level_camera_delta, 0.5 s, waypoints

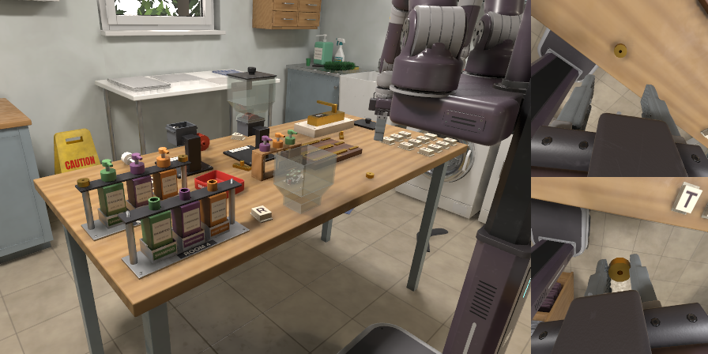R 641 322 1324, -1 100 0, 45 0 89, 27. L 390 360 1206, 0 100 0, 30 0 95, 61. Base. Camera 521, 1 40 92, 100 -3 0

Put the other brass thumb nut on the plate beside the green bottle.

R499500500500500500494 L504611503501501499500 B500500500
